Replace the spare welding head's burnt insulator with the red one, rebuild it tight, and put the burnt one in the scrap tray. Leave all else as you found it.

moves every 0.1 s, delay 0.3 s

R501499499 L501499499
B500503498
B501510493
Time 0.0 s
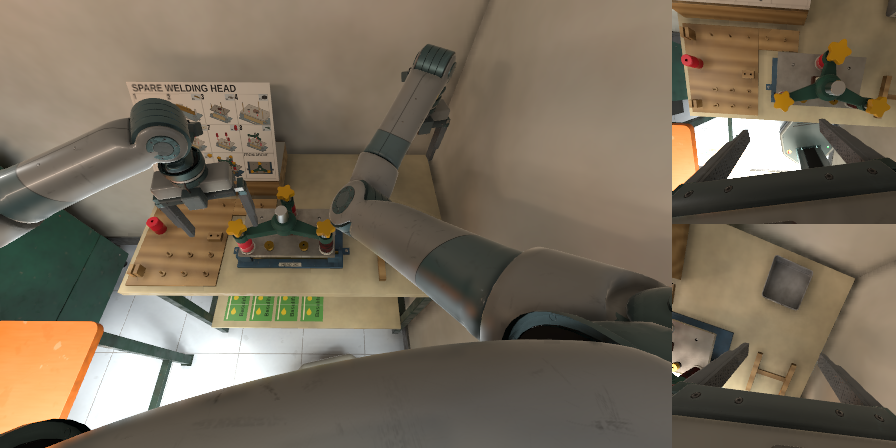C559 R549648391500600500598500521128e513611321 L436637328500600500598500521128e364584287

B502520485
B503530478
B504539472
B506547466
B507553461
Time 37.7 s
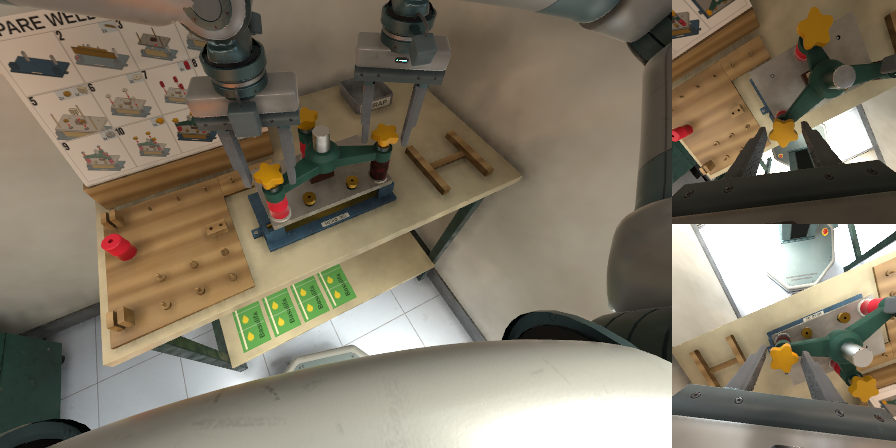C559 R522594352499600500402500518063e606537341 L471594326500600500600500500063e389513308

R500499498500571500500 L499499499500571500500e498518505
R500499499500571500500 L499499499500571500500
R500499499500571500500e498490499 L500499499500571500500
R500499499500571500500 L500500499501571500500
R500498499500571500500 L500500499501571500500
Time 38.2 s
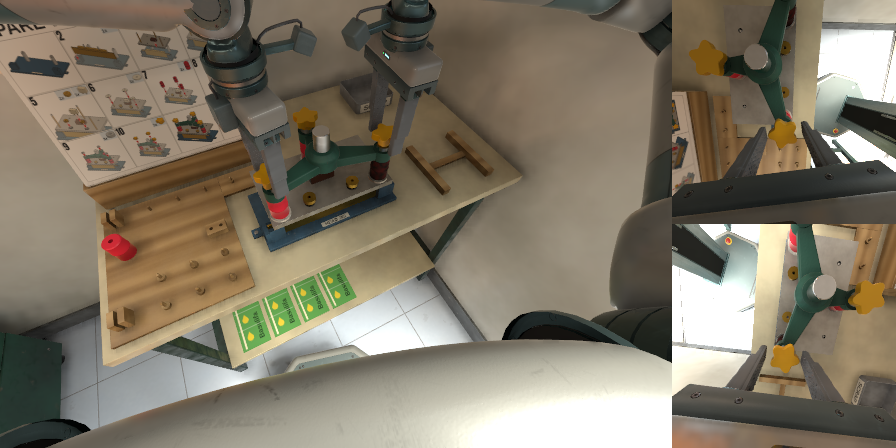C559 R522594352500600500466500594063e606534340 L471594326500600500550500414063e388521310

R500499498500571500500e499491499 L500500499501571500500e500515503
R499499499500571500500 L500499499500571500500
R499499499500571500500 L500499499500571500500
R499499499500571500500e499492499 L500499499500571500500
R500499499500571500500 L500500499500571500500
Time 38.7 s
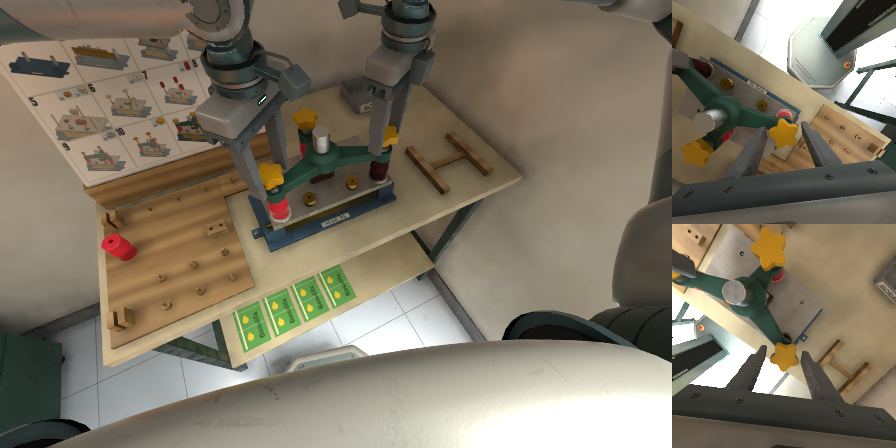C559 R523594352500600500565500576063e607530339 L471594326500600500450500413063e388528312

R500499499500571500500e500489498 L500499499500571500500e500512502
R500499498500571501500 L500499498500570500500
R500499499500555501500 L500499499501554500500
R500499498500532500500 L500499498501532500500
R500499499 L500500499
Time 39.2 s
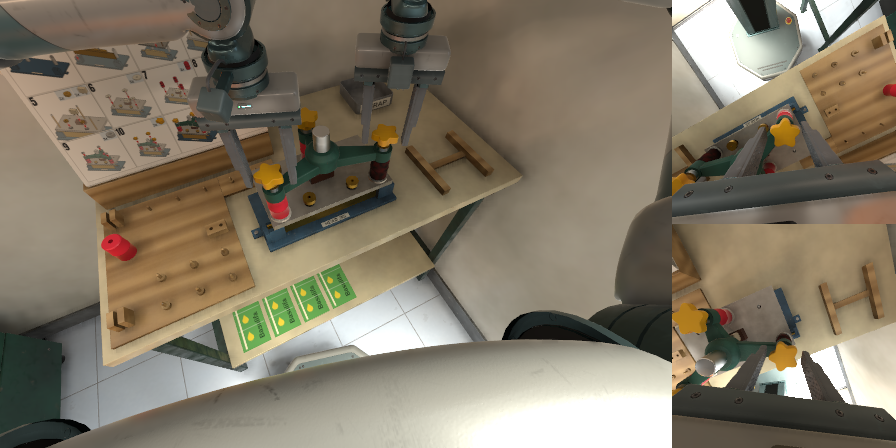C559 R523594352500600500598500482063e606525338 L472594326500600500400500499063e388534313

hold
hold
hold
R500499499500500500460 L499499498500500500460
R499499499500500500460 L499499498500500500460
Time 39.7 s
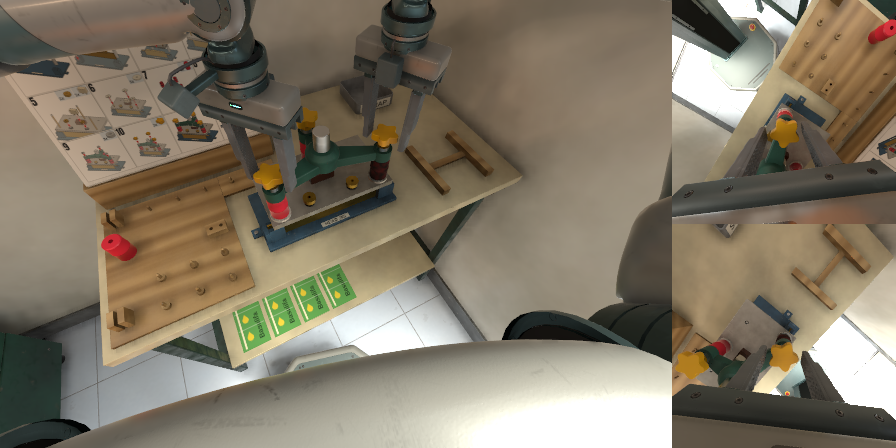C559 R523594352500600500584500446063e606523338 L472594326500600500407500537063e389536314

R499499499500500500460 L499499499500500500460
R499499499500500500490 L500499499500500500490
R499499499500493500490 L500499499500493500490
R499499499500472500490 L500499499500472500490
R499499499500450500500e501507502 L500499499500450500500
R499499500500436500500 L500499500500436500500
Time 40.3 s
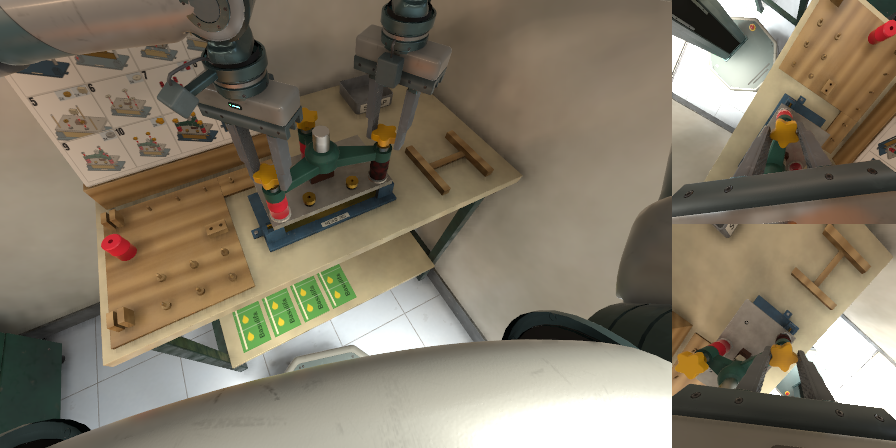C559 R523594352500600500584500446047e606523338 L472594327500600500407500537047e388536314

R499499500500430500500 L500499500500431500500e498486497
R498499500500429500500 L499499500500429500500
R498499500500428500500 L499499500500429500500
R498499500500428500500e498509503 L499499500500429500500
R497499499500428500500 L499499500500429500500
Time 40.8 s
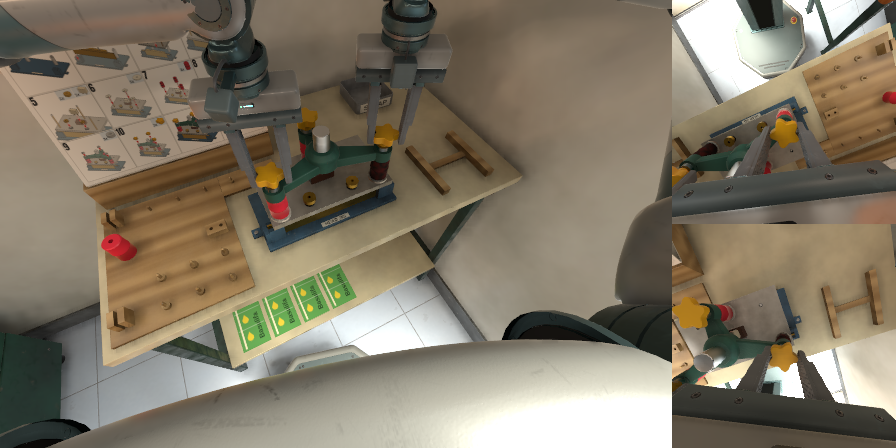C559 R523594352500600500600500509047e607526339 L472594327500600500404500472047e388533313

R497499499500428500500 L499499499500429500500e499485496
R497499499500428500500 L499499499500428500500
R497499498500428500500 L499499499500428500500
R497499498500428500500e498509503 L499499499501429500500
R497499498500428500500 L499499499501429500500
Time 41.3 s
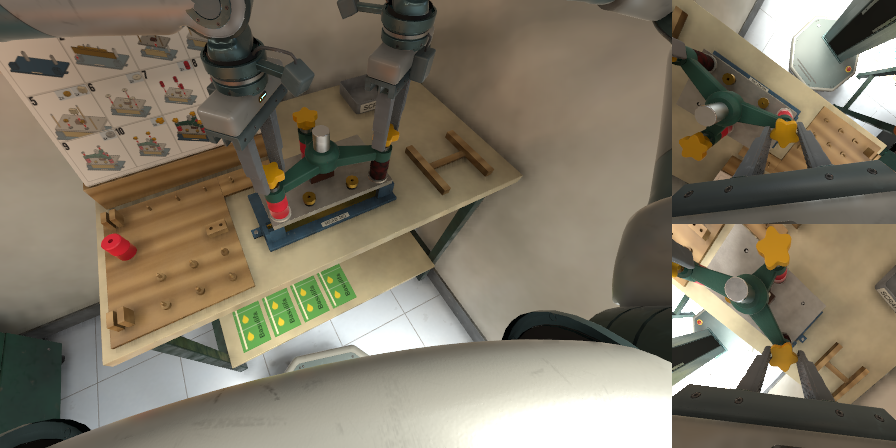C559 R523594353500600500542500591047e606530340 L471594327500600500476500403047e388527312

R497499497500428500500 L499499499501429500500e501483495
R497499497500428500500 L499499499500428500500
R497499497500428500500 L499499499500429500500
R498499497500428500500e497508503 L499499498501429500500e503482495
R498499497500428500500 L499499498501429500500
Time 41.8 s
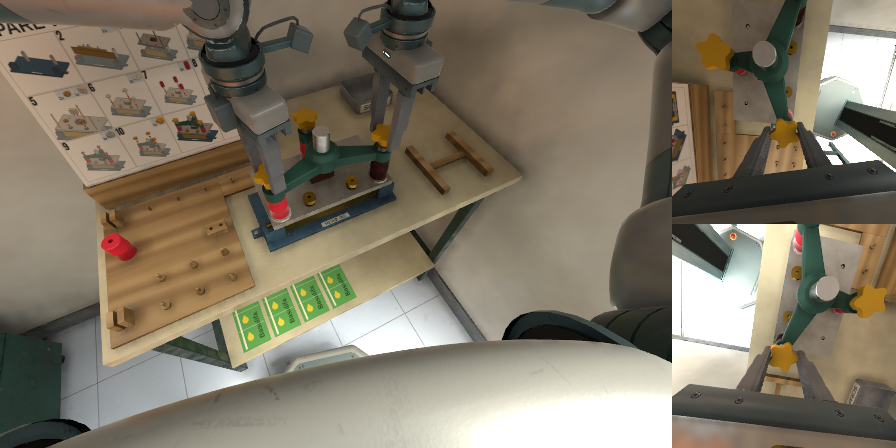C559 R522594353500600500442500582047e606534340 L471594327500600500572500431047e388520310

R498499496500428500500 L500499498500428500500
R499499496500428500500e498508502 L500499498500429500500e506481495
R499499497500428500500e498508502 L500499499500429500500
R499499497500428500500 L500499499500429500500
R500499497500428500500 L500499499500428500500
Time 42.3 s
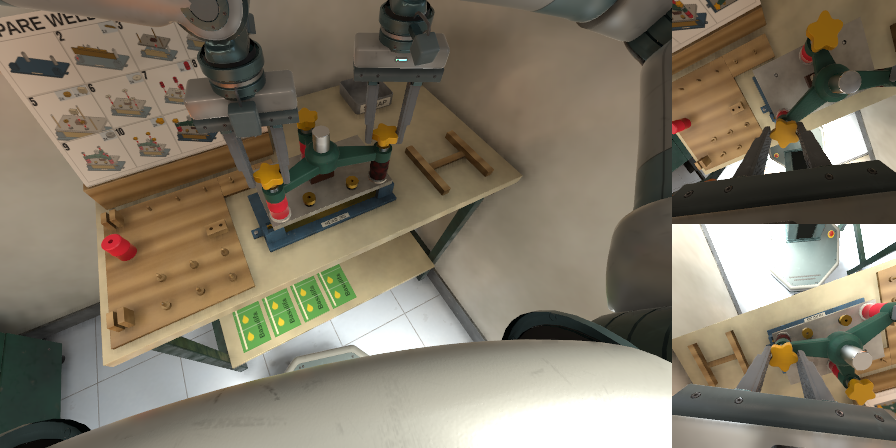C559 R522594352500600500400500491047e605537341 L471594326500600500596500528047e389512307

R500499497500435500500 L500499499500435500500
R500499497500456500500 L500499499500456500500e507486495
Re499499500
R499499498
hold
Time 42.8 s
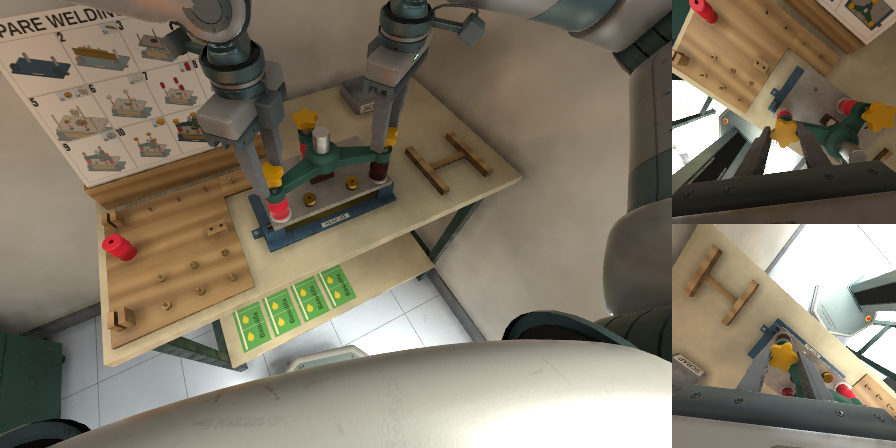C559 R522594352500600500457500410047e605541342 L471594326500600500525500597047e392504305

hold
R499499498500500500516 L499499499500500500516
hold
hold
hold
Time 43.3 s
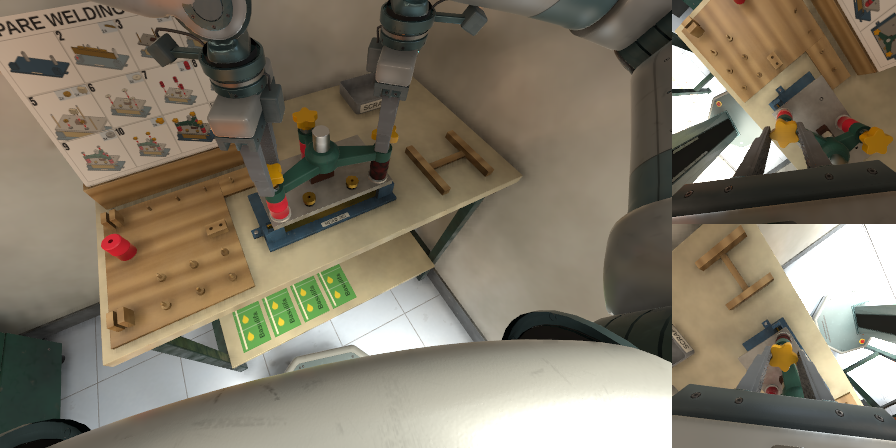C559 R522594352500600500474500403047e605540342 L471594326500600500506500600047e393501304

L500499498500501500500
R500499499500516500500 L500499498500517500500
R500499499500539500500 L500499499500539500500
R500499499500559500500 L499500499500558500500
R500499499500568500500 L499500499500567500500
R500499499500570500500e500493499 L499499499500570500500e493521507
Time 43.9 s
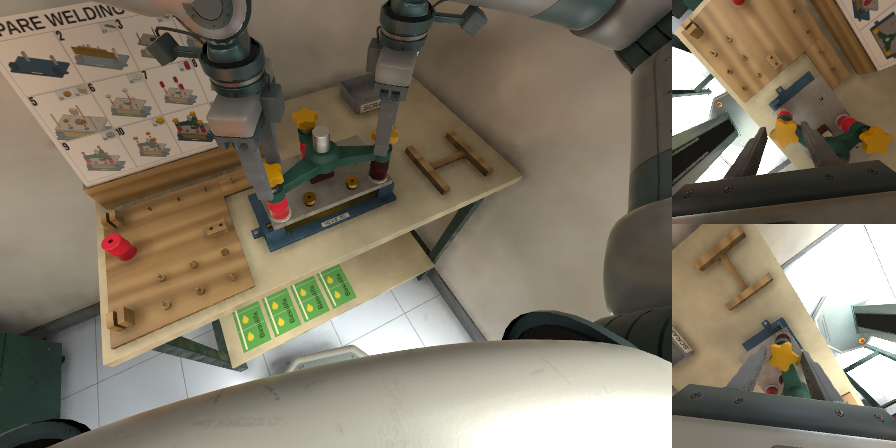C559 R522594352500600500471500404063e605540342 L471593326500600500510500599063e393501304

R500499499500571500500 L500499499501571500500
R500498499500571500500 L500499499501571500500
R500499498500571500500e500493499 L500500498500571500500
R499499499500571500500 L500499499500571501500
R499499499500571500500 L500499499500571501500e498518506
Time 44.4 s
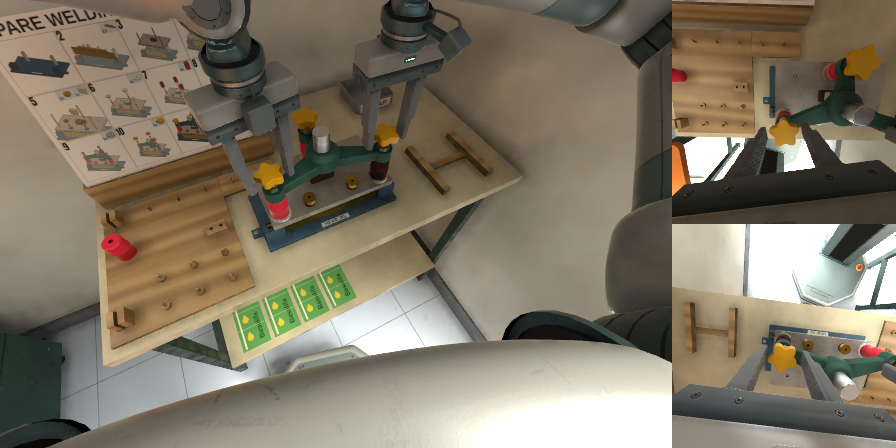C559 R522594352500600500406500467063e606538341 L471594326500600500586500551063e390510307

R500499499500571500500e499492499 L500499499500571500500
R500499498500571500500 L500499499500571500500
R500499498500571500500 L500500499500571500500
R500499499500571500500e499490499 L500500499500571500500e500518505
R500499499500571500500 L500500499500571500500
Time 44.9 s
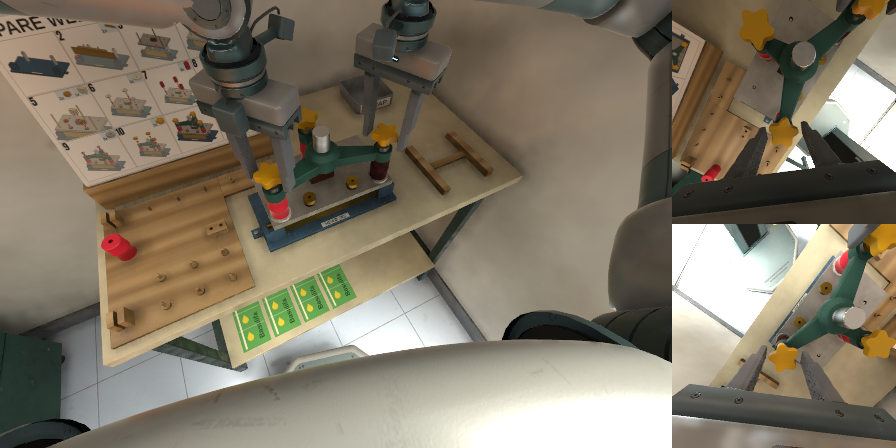C559 R522594352500600500418500557063e606535340 L471593326500600500592500460063e389518309

R500499499500571500500 L500499499500571500500
R500498499500571500500 L500499499500571500500e499516504
R500499499500571500500 L500499499501571500500
R499499499500571500500e498490499 L499499499501571500500
R499499499500571500500 L500500499500571500500
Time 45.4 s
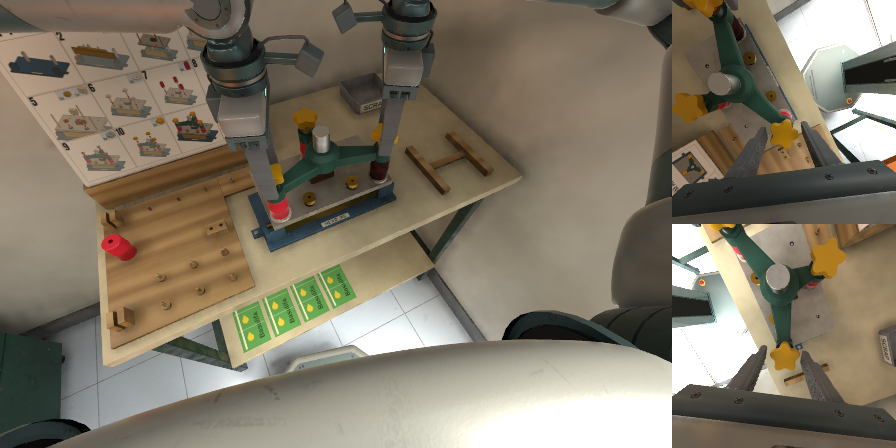C559 R523594352500600500519500598063e607531340 L472594326500600500501500400063e388525312

R500499498500571500500 L499499499500571500500
R500499498500571500500e499490498 L500500499500571500500e501514503
R500499499500571501500 L500499499500571500500
R500499499500570500500 L500499499500571500500
R500498499500555500500 L500499499500555500500
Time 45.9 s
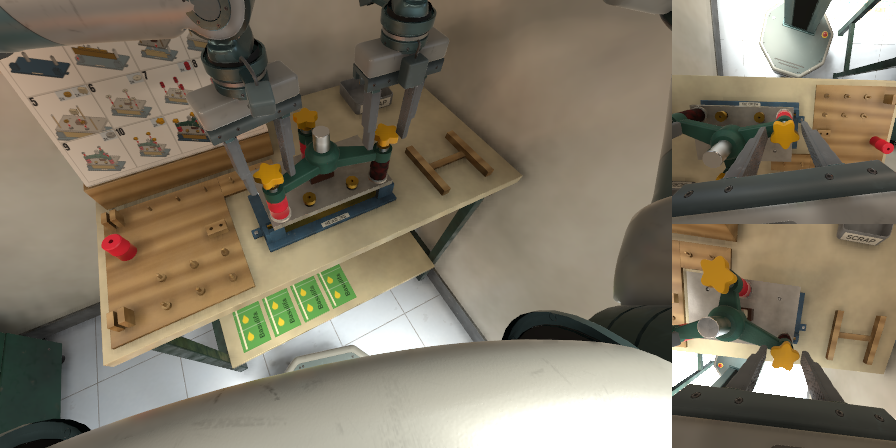C559 R523594352500600500594500533063e606527339 L472594326500600500414500449063e388532313

R500499499500532500500 L500500499500532500500
hold
hold
hold
hold
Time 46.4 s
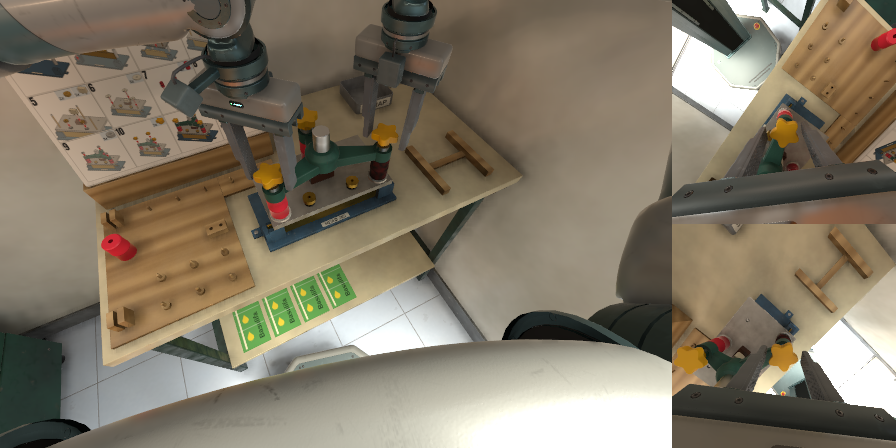C559 R523594352500600500587500451063e606524338 L472593327500600500405500531063e389536314

R499499499500500500460 L499499499500500500460
R499499499500500500460 L499499499500500500460
R499499498500500500490 L499499499500500500460
R499499498500500500490 L499499498501500500490
R499499499500493500490 L500499499501493500490
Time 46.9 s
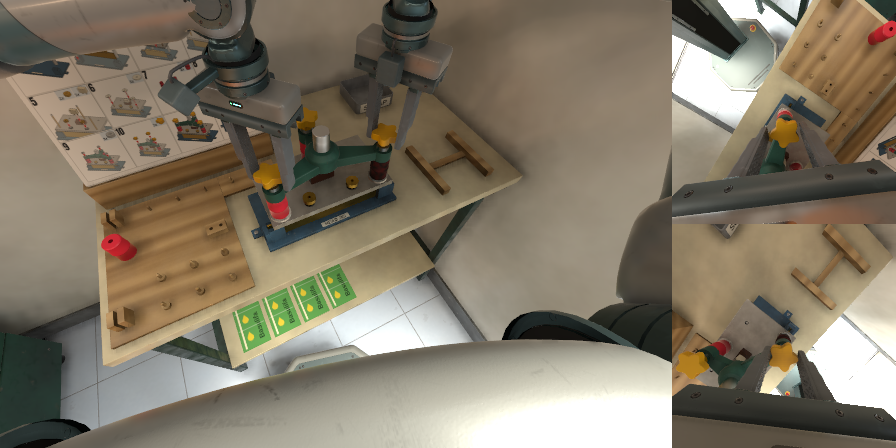C559 R523594352500600500584500446047e606524338 L472594327500600500407500537048e389537314

R499499499500472500500e499503501 L500499499500473500490e498494499
R499499499500450500500 L500499499500452500500
R499499500500435500500 L500499500500438500500
R499499500500429500500e500510503 L499499500501433500500
R499499500500428500500 L499499500501432500500
R498499500500428500500 L499499500501432500500e499487497
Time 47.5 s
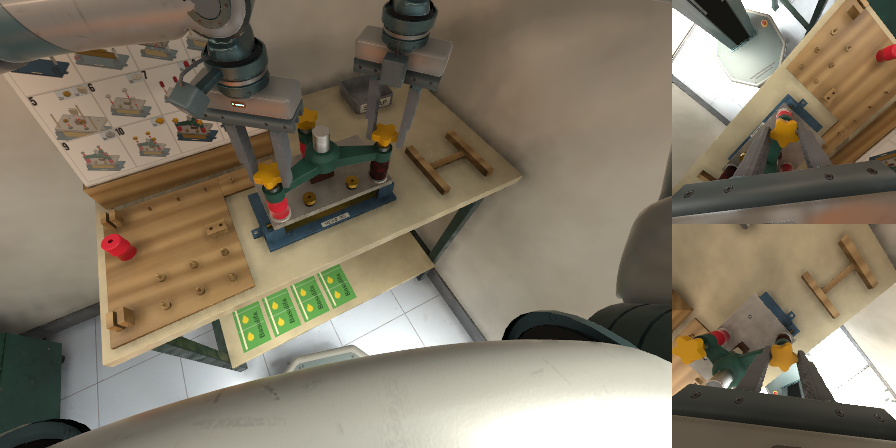C559 R523593352500600500595500469047e607524338 L472593327500600500401500512047e389535314

R498499500500428500500 L499499500500431500500
R498499500500428500500 L499499499500431500500
R498499499500428500500e497509504 L499499499500431500500e500485496
R497499499500428500500 L499499499500432500500
R497499499500428500500 L499499499500431500500
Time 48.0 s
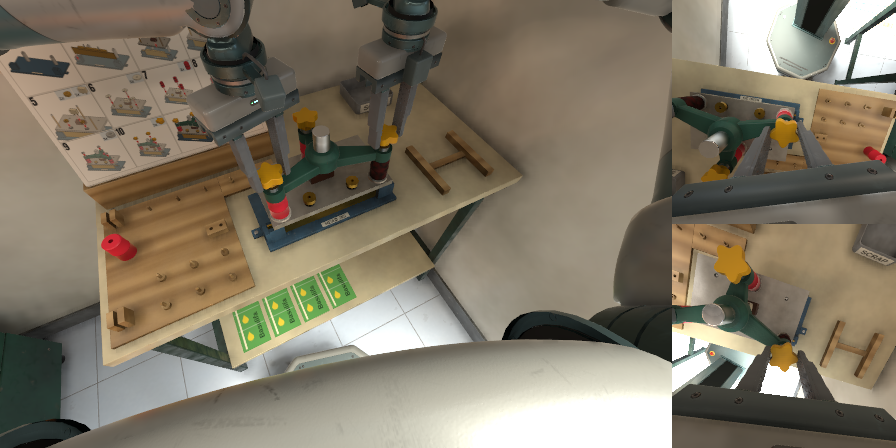C559 R523594352500600500574500567047e607529339 L471594327500600500436500423047e388530313

R497499498500428500500 L499499499500431500500
R497499498500428500500e497509503 L499499499500431500500e502485496
R497499498500427500500 L499499499500431500500
R497499497500427500500 L499499499500431500500
R498499497500428500500e497509503 L499499499500431500500
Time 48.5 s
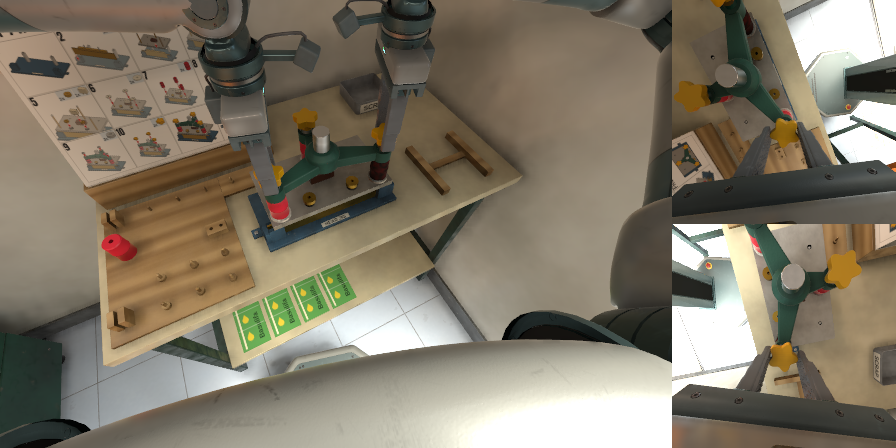C559 R523594353500600500489500599047e606533340 L471594327500600500521500402047e387524311

R498499497500428500500 L499498499500432500500
R498498497500428500500 L499498499500432500500e505483496
R499498497500428500500 L499498499500431500500
R499498497500428500500e498507502 L499498499500431500500
R499498497500428500500 L500497498500431500500
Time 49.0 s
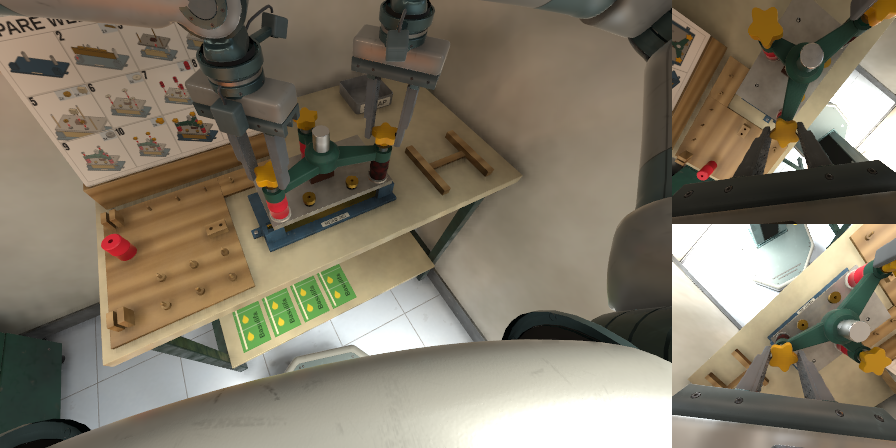C559 R522593352500600500404500529047e605536341 L471593326500600500597500476047e388517309

R500498497500435500500 L500498499500438500500e506481494
R499498498500456500500 L499498499501458500500
hold
hold
R499499498
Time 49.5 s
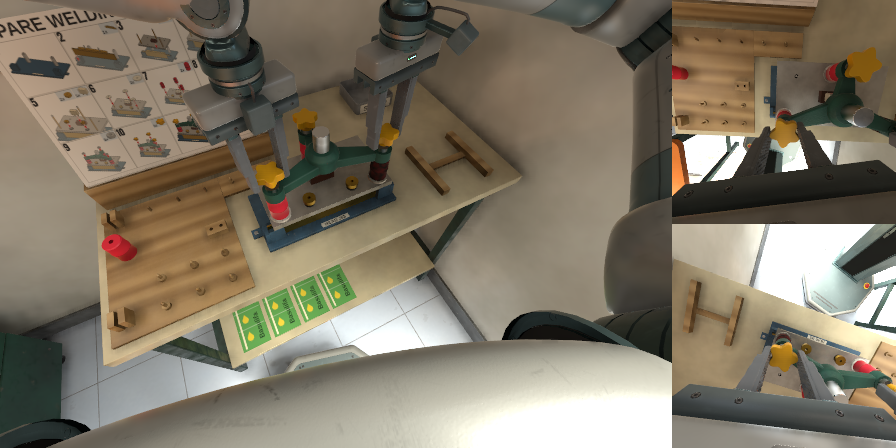C559 R522593352500600500421500439047e605540342 L471593326500600500579500561047e390509306

L499499499500500500500
hold
R499492498 L499491499
R499483499 L499481499
R501475501500505500500e501484498 L495474500500506500500
R505472504500512500500 L490474502500515500500
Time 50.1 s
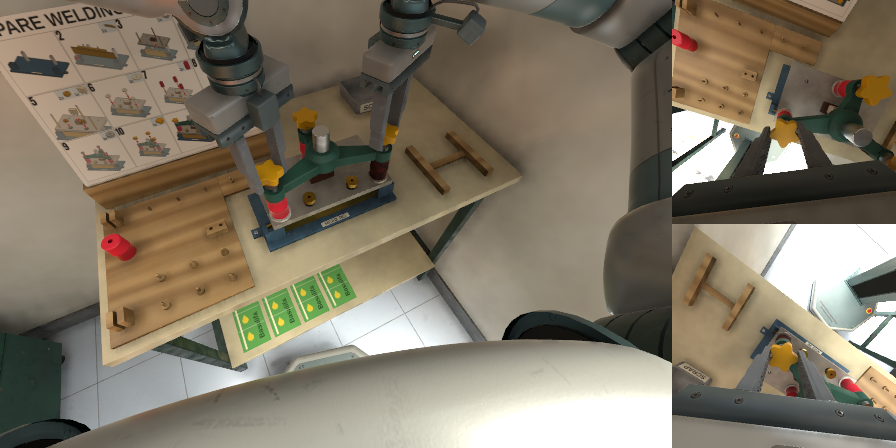C559 R522593352500600500441500419047e605540342 L471593326500600500559500580047e390506305

R510482509500525500500 L482486505500528500500
R515496515500537500500 L475502509500540500500
R519510519500546500500 L469516512500548500500
R520518522500550500500 L467523514500552501500e473535498
R520525520500549500500 L466526514500553501500e473534496
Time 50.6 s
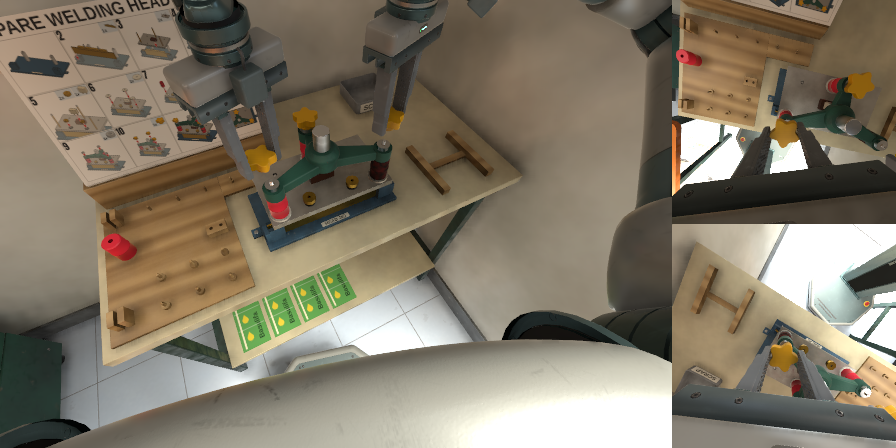C559 R523584353500600500431500427047e605534341 L468584327500600500571500571047e388504303

R519532518501545500500 L467528512501553501500e476533495
R517539516501541500500 L467530512501553500500e477534494
R516544516501539499500 L467533512501552500500e478534493
R515547516500538499500 L467534512500552500500
R515548515500537500500 L468534512500551501500
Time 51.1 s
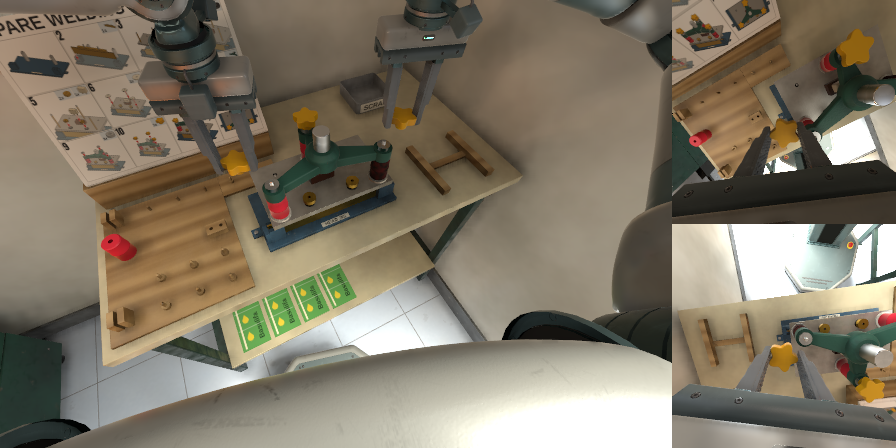C559 R531591361500600499402499481047e612538338 L456592332500600500599500512047e376518301

R515549515500537500500 L468534512500551501500
R515549514501537500500e506522496 L468534512501551500500e484526490
R514550513501534500500 L468534512501551500500
R513551511501530500500 L468534512501551500500
R509546508501522500500 L470536512501550500500
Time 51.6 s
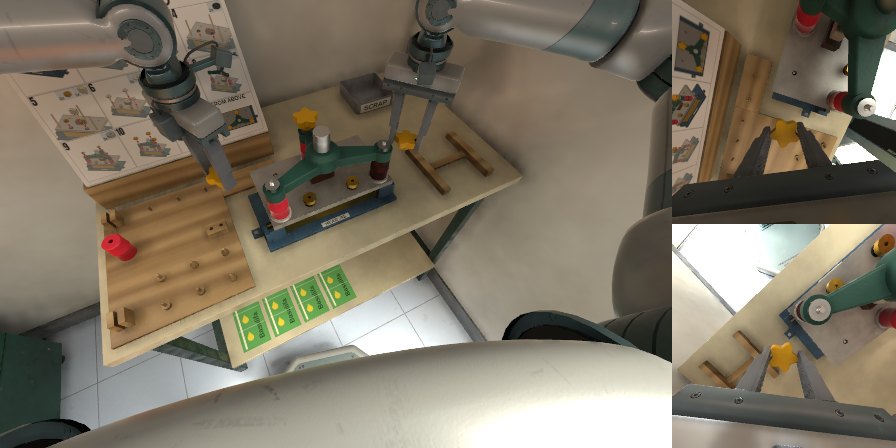C559 R538613369500600499410500543047e617548336 L441608339500600499575500434047e367532297

R505539505501513500500 L471539511501546500500
R502527502501506500500 L478540508501536500500
R500519500 L485537505501523500500
R500510499 L493530502500512501500e501515502
L497521500e503510504
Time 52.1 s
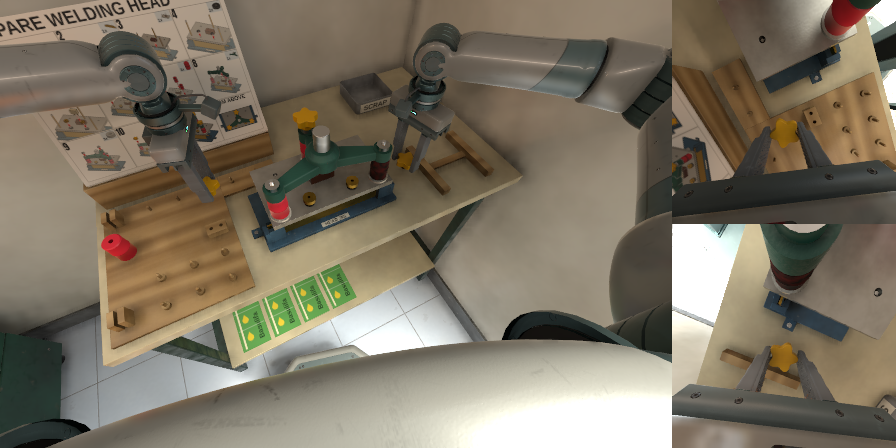C559 R543634374500600500434500575047e618558334 L428624344500600500512500401047e361543293

L500512499e503505504
R500500499500500500516 L500505499501500500516
hold
hold
R500499499
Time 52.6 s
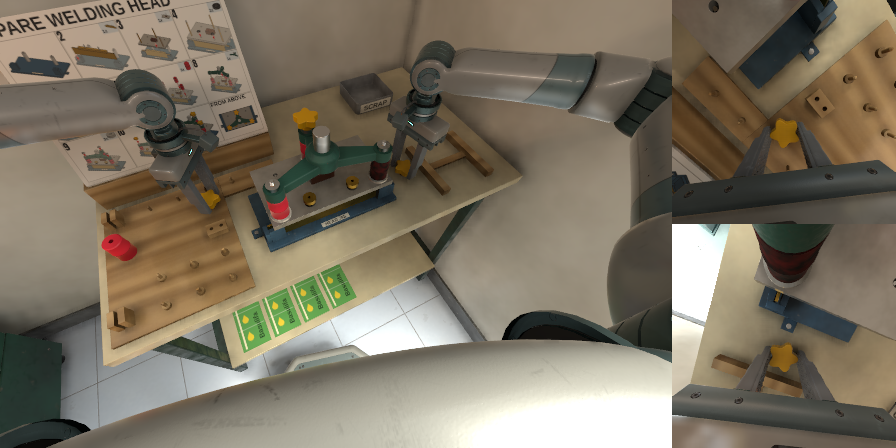C559 R543639374500600500435500576047e618560334 L424637345500600500490500400047e361549293

hold
hold
R500489499 L500489499
R500478499 L501476499500501500500
R500461501500503500500e498481503 L504458500500504500500
R500450502500509500500e498477503 L509447501500510500500
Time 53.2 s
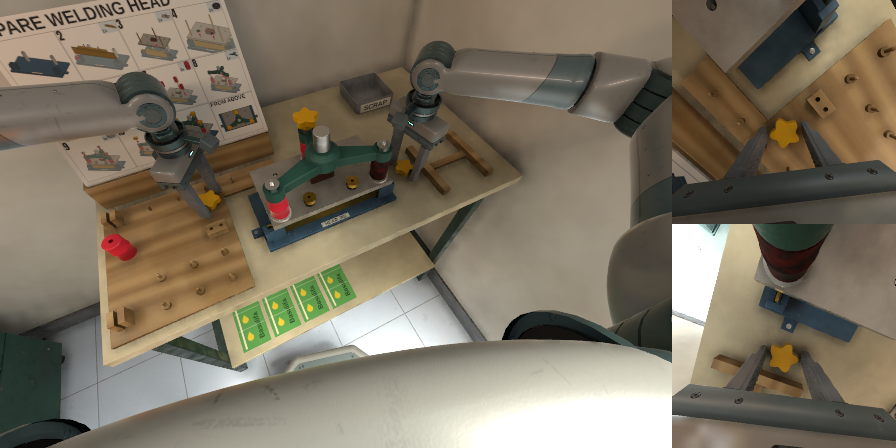C559 R543639374500600500435500576063e618560334 L424637345500600500491500400063e360550292

R501449509500523500500e495475505 L519447505500521500500
R502455515500537500500 L529453508499532500500
R503462520499547500500 L537460510499540500500e528480525
R503466522499552500500 L541462512500543500500e532480527
R503467523500554500500 L542463512500544500500e531481525
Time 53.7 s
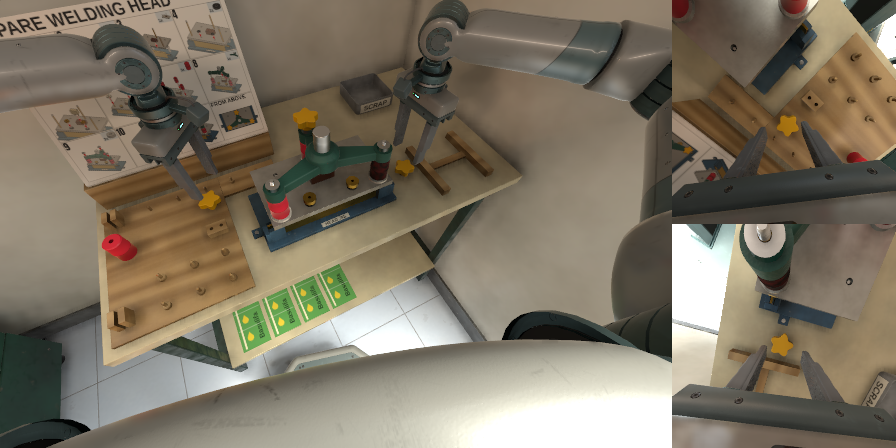C559 R544622376500600501448500586063e618553335 L428619347500600501475501403063e361541293

R503468522500555500500 L542464511500544500500e532484524
R502468523500555500500 L541464511500545500500e535484524
R503469522500555500500 L541464511500545500500
R503469523500554499500 L541465511500545500500
R502470521500551499500 L541465511500544499500
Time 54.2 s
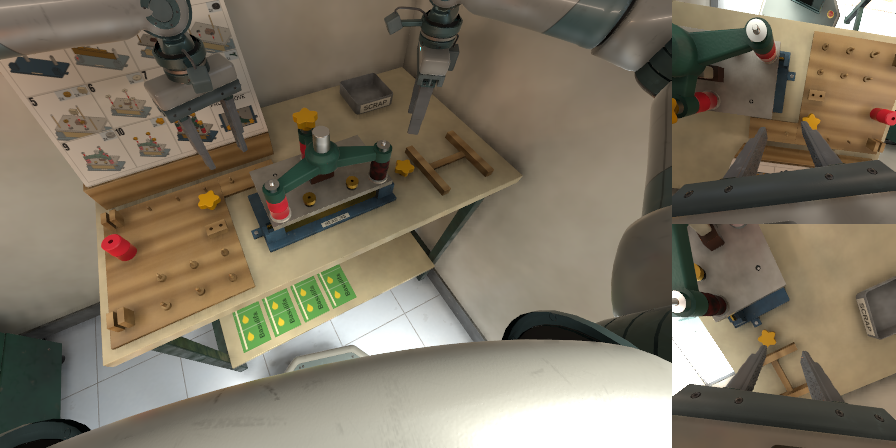C559 R545608386500600500523501597063e615546337 L445603352500600500423500437063e373533303

R501474518501544500500 L541467511500545499500
R501479514501535500500 L542469512501546499500e539489518
R501487508501522500500 L543472512501547499500e542490518
L544476512501548500500e545492518
L543481511500547500500e544498517
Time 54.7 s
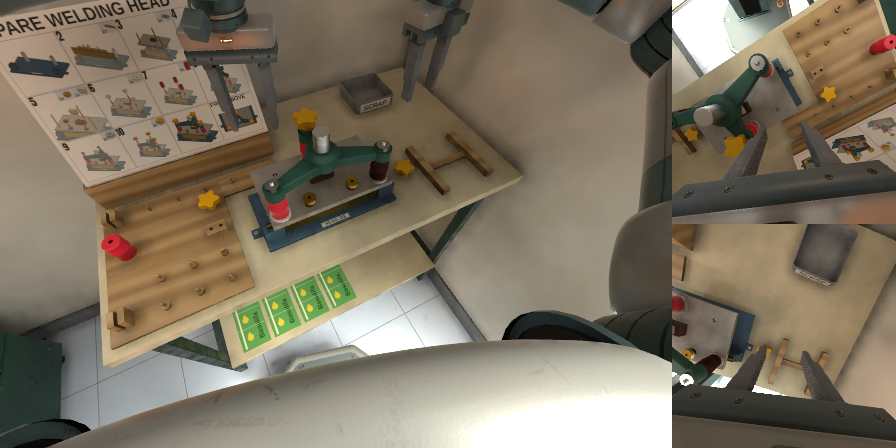C559 R546596395500600499582501557063e610540339 L463589358500600499400500498063e389527312

L539487511500543500500e541501515
R499499499 L529497508500532499500
L518505505501521499500
L508510501501511500500
L503511499
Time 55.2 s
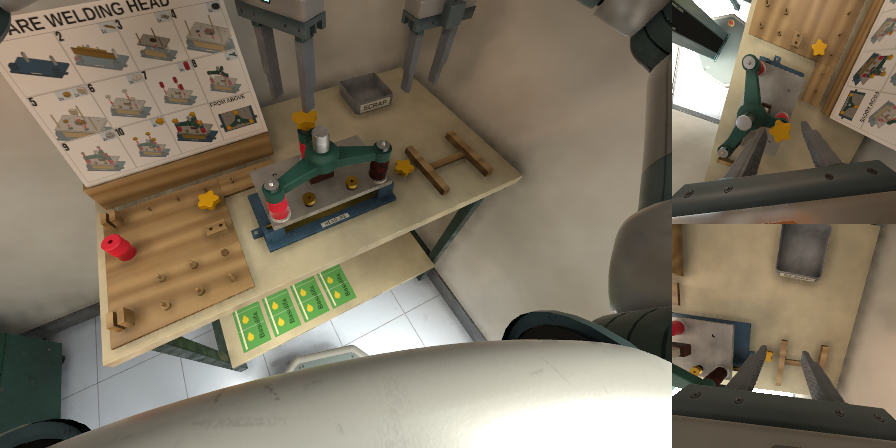C559 R546594397500600500590500544063e608539340 L481580363500600499421500561063e407524319

hold
hold
hold
hold
hold
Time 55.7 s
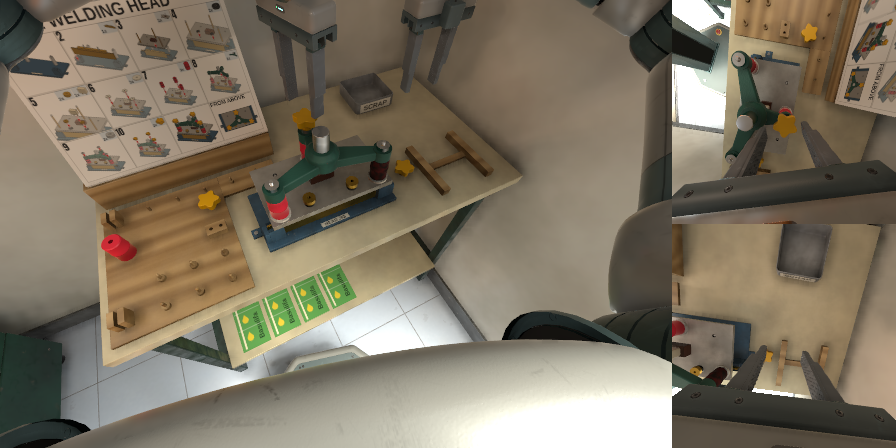C559 R546594397500600500589500545063e608539340 L484584364500600500430500571063e411526321

hold
hold
hold
hold
R498498498 L498499499
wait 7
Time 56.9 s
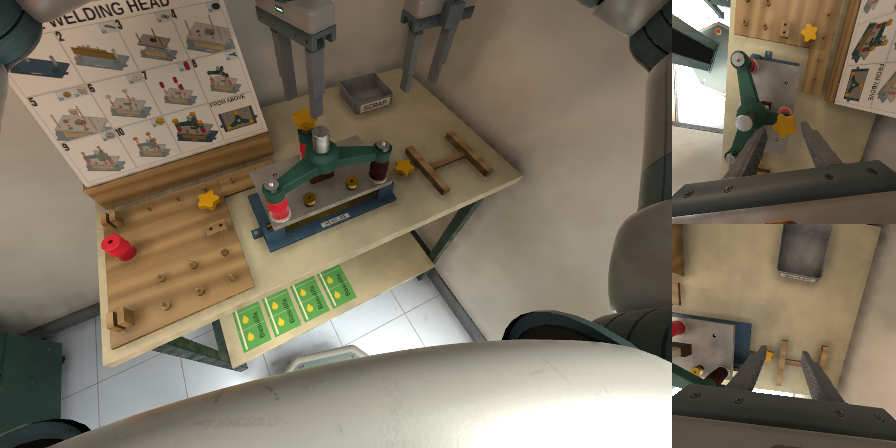C559 R545594397500600500589500545063e608539340 L484584364500600500430500571063e411526321

L500507499
L500514499500501500500
L500522499
L500524499
L499521499
L499516499
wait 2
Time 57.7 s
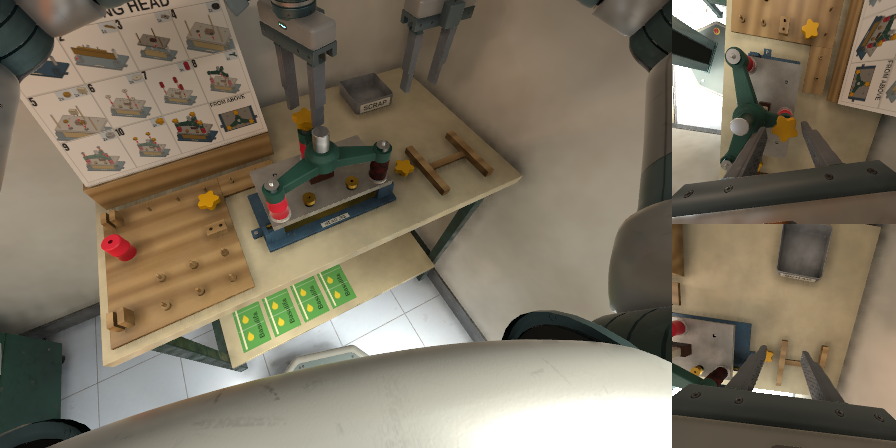C559 R545594397500600500589500545063e608539340 L484591364500600500430500572063e411530322

hold
L499499499500500500460
L499499499500500500460
L499499498500500499460
L499499498500500499490e501498500
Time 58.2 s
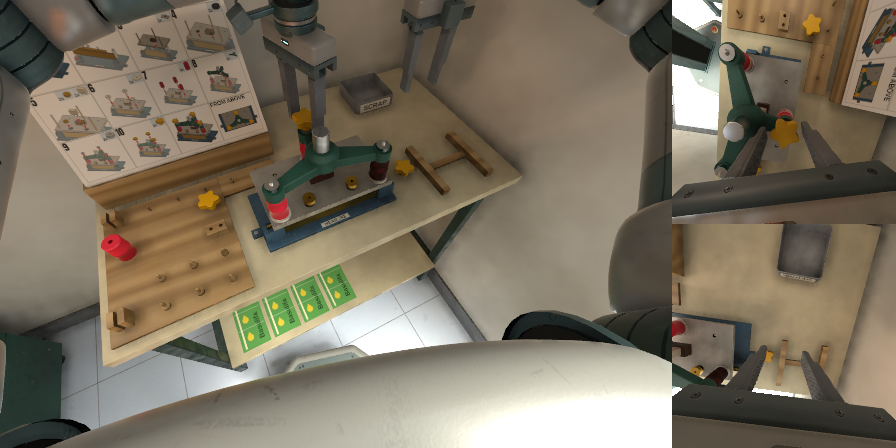C559 R545594397500600500589500545063e608539340 L484595365500600500430500572063e410533323

L499499498500500500490
L499499498500500500490
hold
hold
hold
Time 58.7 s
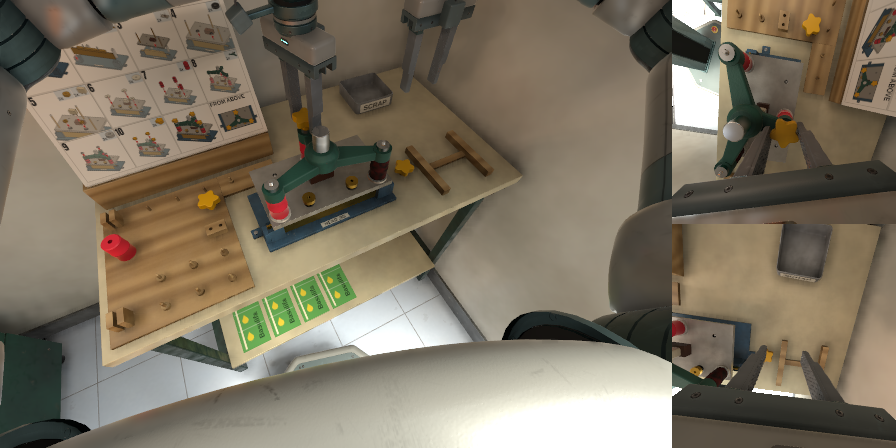C559 R545594397500600500589500545063e608539340 L484595365500600500430500572047e410532322

hold
L500499499500477500500
L500499499500453500500
L500499499500435500500e503495500
L500499500500430500500
L499499500500429500500e502492499
L499499500500429500500
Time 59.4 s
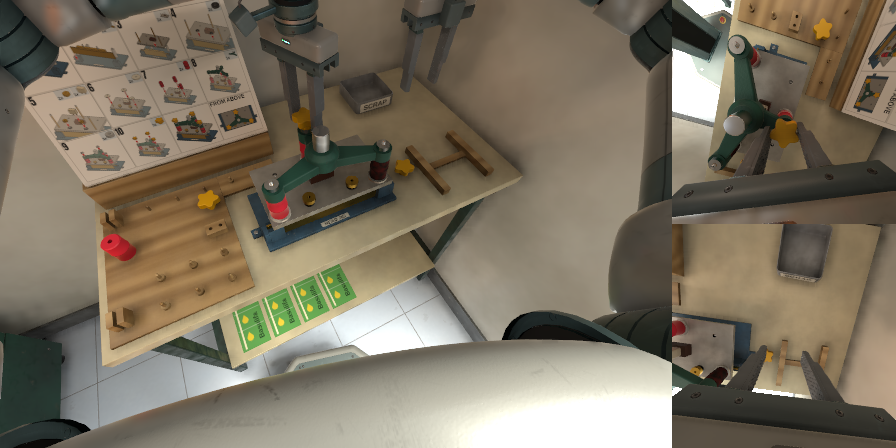C559 R545594397500600500589500545063e608538340 L484595365500600500417500555047e410531322

L499499500500429500500e502492499
L499499500500429500500
L499499499500429500500e502489498
L499499499500429500500
L498499499500428500500
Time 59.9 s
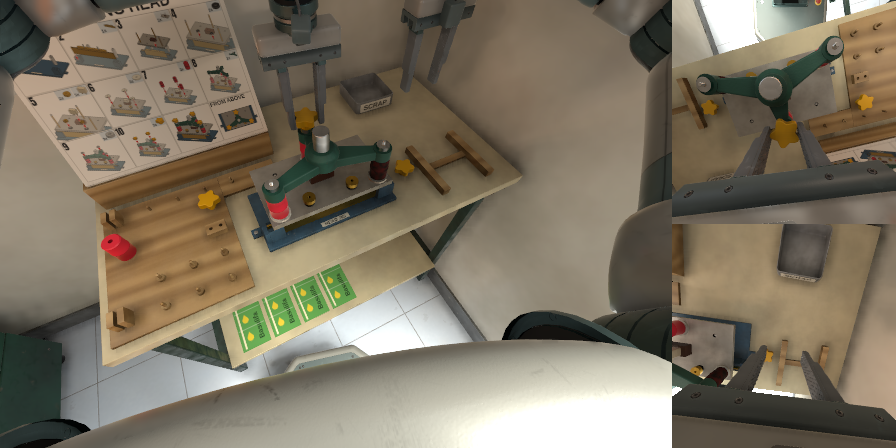C559 R546594397500600500589500545063e608539340 L484595365500600500410500456047e411528322

L498499499500428500500e502490498
L498499499500428500500
L498499499500429500500
L498499499500429500500e504488498
L498499498500429500500
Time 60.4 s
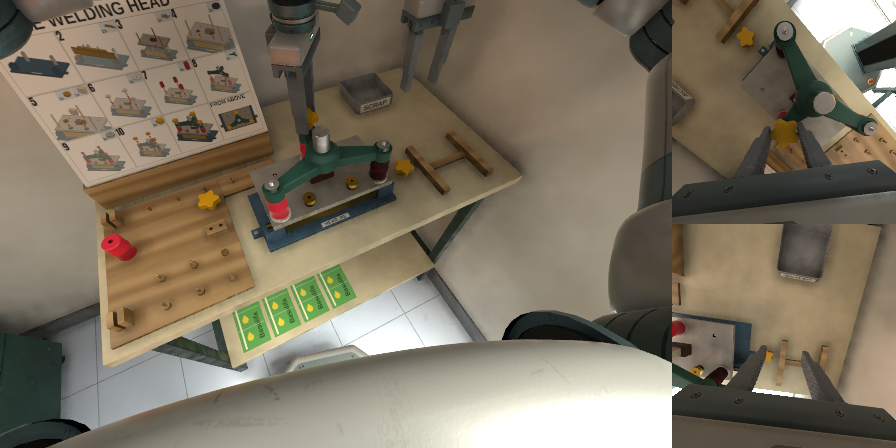C559 R546594397500600500589500545063e608539340 L484595365500600500493500400047e411523321

L499499498500429500500e506485497
L499499498500429500500
L499499498500428500500e508485497
L499499498500428500500
L499499498499428500500e508484496
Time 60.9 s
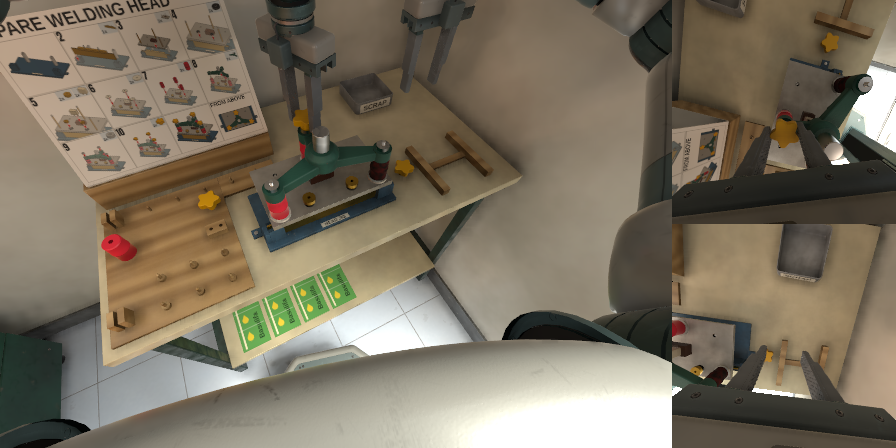C559 R546594397500600500589500545063e608539340 L483595365500600500583500444047e412518319

L499499498499429500500
L500499498499429500500
L500499498500429500500e512483496
L500499498500429500500
L500499498500428500500e515481494
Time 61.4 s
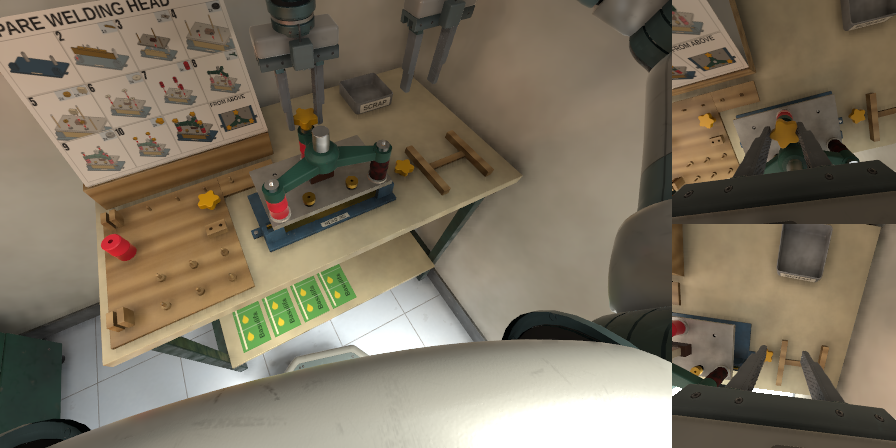C559 R545594397500600500589500545063e608539340 L483595365500600500590500544047e414510317

L500499499500428500500
L500499499500432500500e516482494
L500499499500452500500
hold
hold
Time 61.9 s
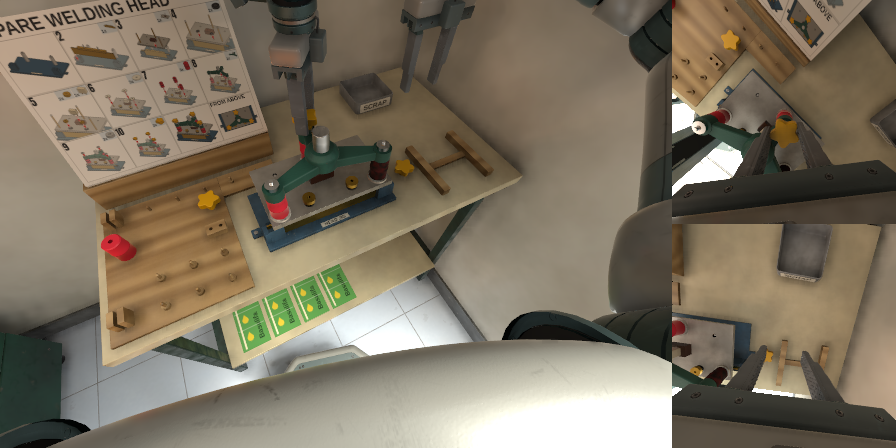C559 R545594397500600500589500545063e608539340 L484594365500600500506500600047e419501314

L499499499500498500500
hold
hold
L499499498500500500516
hold
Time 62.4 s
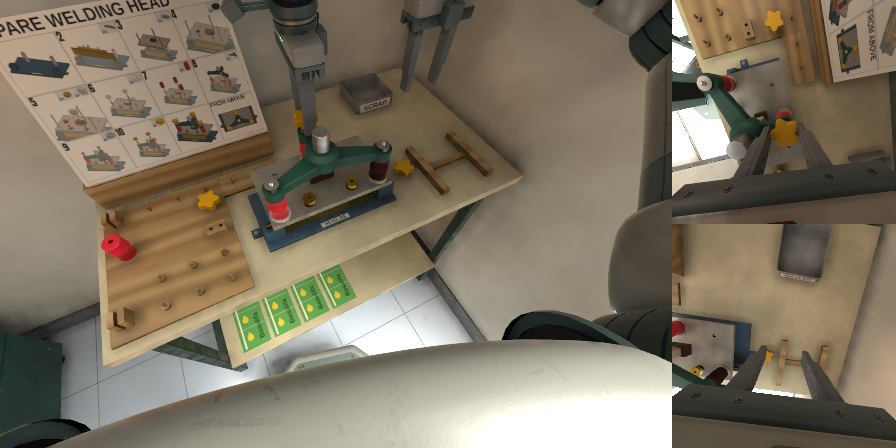C559 R545594397500600500589500545063e608539340 L484595365500600500464500593047e422498313

hold
L499499499
L499499499500513500500
L499499499500536500500
L499499499500557500500e489521508
